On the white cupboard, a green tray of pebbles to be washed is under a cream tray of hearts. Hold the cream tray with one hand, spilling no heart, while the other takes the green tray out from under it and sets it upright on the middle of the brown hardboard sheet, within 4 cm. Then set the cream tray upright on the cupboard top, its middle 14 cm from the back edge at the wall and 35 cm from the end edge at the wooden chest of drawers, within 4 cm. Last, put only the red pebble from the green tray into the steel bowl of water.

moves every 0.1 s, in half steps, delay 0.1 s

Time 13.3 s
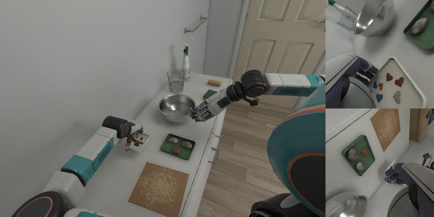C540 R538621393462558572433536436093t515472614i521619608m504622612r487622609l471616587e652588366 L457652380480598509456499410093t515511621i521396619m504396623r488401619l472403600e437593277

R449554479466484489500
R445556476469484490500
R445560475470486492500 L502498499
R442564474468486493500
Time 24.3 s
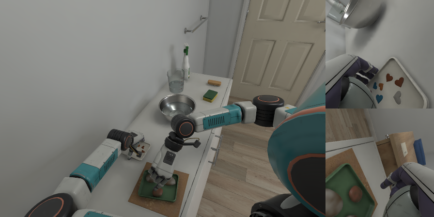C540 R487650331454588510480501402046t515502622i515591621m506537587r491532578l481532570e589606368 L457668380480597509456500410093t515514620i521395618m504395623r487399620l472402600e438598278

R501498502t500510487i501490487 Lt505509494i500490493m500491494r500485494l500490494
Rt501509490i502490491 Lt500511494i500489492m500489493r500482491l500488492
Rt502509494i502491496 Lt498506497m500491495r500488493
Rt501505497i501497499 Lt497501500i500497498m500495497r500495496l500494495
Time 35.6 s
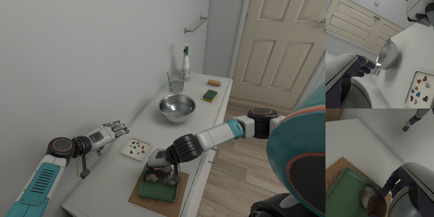C540 R486655341497600503407496536015t516518610i518562604m507533570r493529564l483531557e587616363 L441633362502585552422534447093t515524616i521383611m504382615r487381611l471387589e435588248

R525452590510516522500
R526454591509516520500e558486517 L500498500
R525460594507516516500e551482516
R524464597506516513500t498507496l501500500
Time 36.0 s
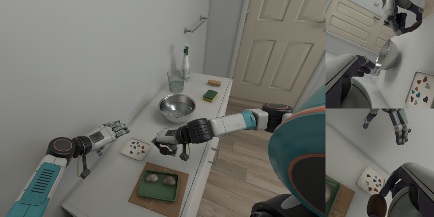C540 R491645361482598511414479547015t516518610i518562604m507533570r493529564l483531557e601614367 L442633362502585552422534448093t515524616i521383611m504382615r487381611l471387589e435588248

R523470599504518509500
R524476601500518504500 L501498497
R522484602497518499500t498510496i502488494
R523492604495518494500t498507497i502490495e505470511
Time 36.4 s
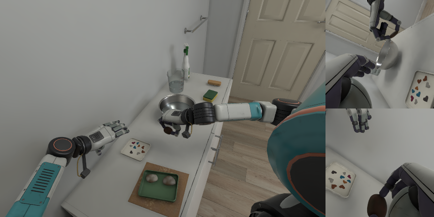C540 R496638383477596516422472557015t516518610i518562605m507533570r493529564l483531557e609611370 L441633362502585552422534447093t515524616i521383611m504382615r487381611l471387589e435588248

R525496603491520491500t499509496i503488494e498468510
R525498603491520491500t500512495i503487492e488472508 L500500500
R523498604491518491500t501515494i503485490e481474506
R521498605491518489500t501517493i501484489e472472506
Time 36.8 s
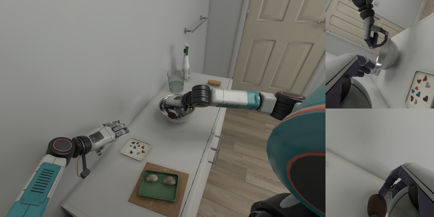C540 R502637406485598513430480569015t514518610i520562605m507533570r493529564l483531557e608604372 L441633362502585553422534447093t515524616i521383611m504382615r487381611l471387589e435588248

R522500602491518489500t502520492i503482488e464474503
R521506596491518491500i504481487e458478499
R517518580492514493500t501521492e458488495
R513534558496510495500e463496497
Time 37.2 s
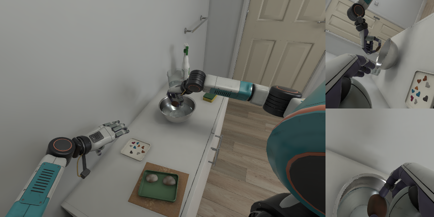C540 R507638428494600507439491579014t515518610i519562604m507533570r493529564l483531557e601599372 L441633362502585552422534447093t515524616i521383611m504382615r487381611l471387589e435588248

R508548538498506496500e473510493
R505554520501504497500
R503556507
R501550502t500516493i502485491
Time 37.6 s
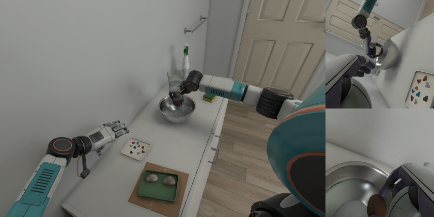C540 R509647437497600504443495582014t515518610i519562604m507533570r493529564l483531557e594600371 L441633362502585552422534447093t515524616i521383611m504382615r487381611l471387589e435588248

R500542500t500510495i501490494m500499499r499500498l500500499
R499536498t500507496i500492496
R500534496r499500499
R501532497i501491495l501500501
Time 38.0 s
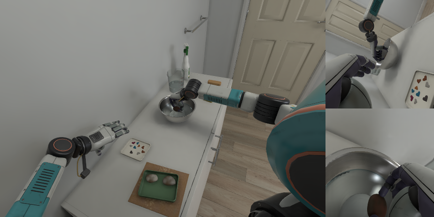C540 R509658438497600504443495582014t515518610i519562605m507532569r492528563l483531556e592605369 L441633362502585552422534447093t515524616i521383611m504382615r487381611l471387589e435588248

R503534501t501507497m500501500
R503532501
R503528501
R500522500
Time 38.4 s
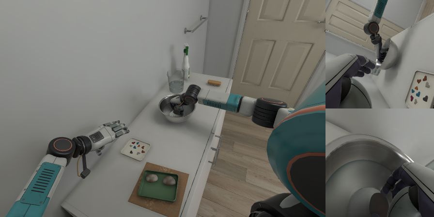C540 R509665437497600504443495582014t516518610i518562605m507532569r492528563l483531556e591609368 L441633362502585552422534448093t515524616i521383611m504382615r487381611l471387589e435588248

R500514500
R499504498
R499498498
R499498498
